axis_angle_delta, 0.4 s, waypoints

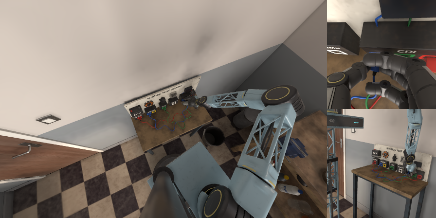R 470 592 62, -8 59 -80, 98 -11 -17, 15, tips 0 -33 180, 30 -20 146, 0 5 172, -30 -18 147. Base. Head 56 66. Camera -27 252 1133, 23 34 -91, 83 -56 0

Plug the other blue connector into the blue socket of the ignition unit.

position: 0.1 0.1 0.0; rotation: 0.68 0.28 -0.68 0.2; gripper: 4.4; thumb: 0.0 -0.9 -0.1; index: 0.0 0.0 0.0; middle: 0.0 1.9 0.8; ring: 0.0 0.0 0.0
base: 0.0 0.0 0.0
